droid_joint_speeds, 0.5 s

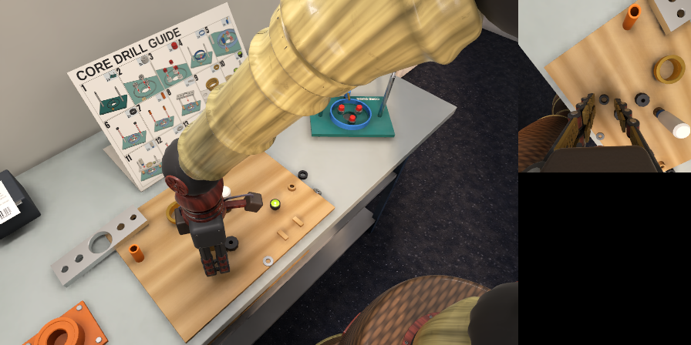R joints -19 6 27 113 0 34 -40, 456 151 55, 0 0 -100, 86 -51 0, 40. Torso joints 130. Camera 170 294 700, 46 -42 -78, -69 -72 -1

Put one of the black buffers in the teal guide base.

[-0.01, 0.05, 0.04, -0.01, -0.03, -0.07, 0.02, 0.70, 0.000]
